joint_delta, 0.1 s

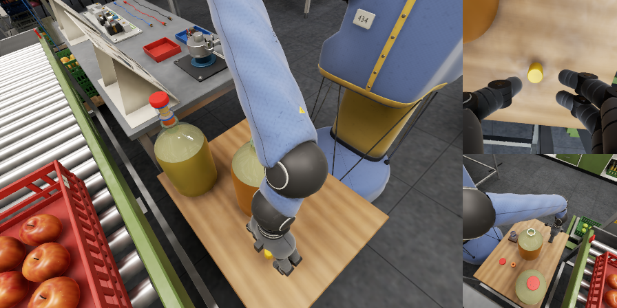R joints 109 -6 -123 79 -58 24 82, 792 215 83, 0 1 -100, -9 100 1, 45, tips 0 -35 177, 15 33 178, -15 33 178. Torso joints 457. Camera 913 325 708, -30 -55 -78, -79 60 -12

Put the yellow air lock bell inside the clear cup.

R500500491503510500504495t500505500i500496500m500496500
